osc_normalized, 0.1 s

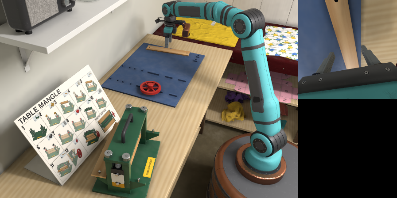R 733 -456 67, 0 1 -100, 4 -100 -1, 75. Base. Camera 299 1205 934, 25 -75 -61, -94 -33 1

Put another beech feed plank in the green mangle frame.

[0.002, 0.001, -0.023, 0.000, 0.001, -0.007, -0.37, 0.000, 0.000, 0.000]
